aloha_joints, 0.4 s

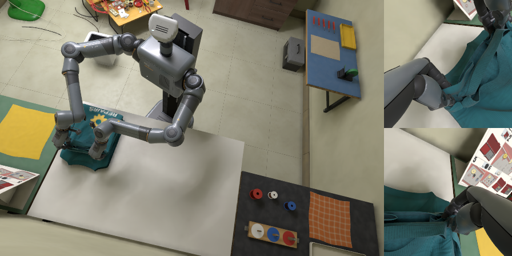R joints 71 61 -80 94 61 -60 66, 676 -212 93, -14 3 -99, 98 -13 -14, 0, tips 10 49 121, 24 56 124, 6 69 124, -13 55 119. L joints 80 33 -85 93 55 -70 85, 616 -44 92, -13 -1 -99, -99 0 13, 3, tips 14 -34 125, 24 -51 125, 6 -54 126, -13 -48 121. Torso joints 623. Base. Camera 692 445 1324, -38 -11 -92, -54 83 13
[1.399, 0.581, -1.484, 1.616, 0.953, -1.223, 1.482, 0.03, 0.014, -0.034, 0.125, 0.024, -0.051, 0.125, 0.006, -0.054, 0.126, -0.013, -0.048, 0.121, 1.242, 1.063, -1.404, 1.638, 1.057, -1.040, 1.158, 0.00, 0.010, 0.049, 0.121, 0.024, 0.056, 0.124, 0.006, 0.069, 0.124, -0.013, 0.055, 0.119, 0.623, 0.000, 0.000, 0.000]

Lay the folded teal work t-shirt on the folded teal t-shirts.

[1.391, 0.604, -1.482, 1.682, 0.936, -1.248, 1.517, 0.00, 0.019, -0.061, 0.116, 0.023, -0.037, 0.119, 0.006, -0.045, 0.122, -0.013, -0.048, 0.121, 1.226, 1.105, -1.398, 1.713, 1.037, -1.051, 1.191, 0.00, 0.023, 0.082, 0.100, 0.023, 0.035, 0.114, 0.006, 0.059, 0.120, -0.014, 0.054, 0.119, 0.623, 0.016, 0.000, 0.000]
